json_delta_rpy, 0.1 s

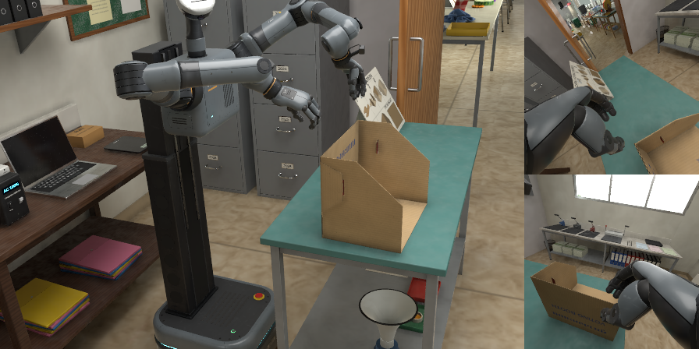R 488 -113 381, 10 47 -88, 99 -8 7, 29, tips 17 24 123, 26 69 125, 6 69 125, -15 70 121. L 547 209 366, 16 -12 -98, -6 -99 12, 42, tips 17 -18 124, 26 -76 125, 6 -76 125, -15 -76 121. Base. Camera 1085 -1610 937, -41 81 -41, 90 43 -7

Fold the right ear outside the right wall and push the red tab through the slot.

{}
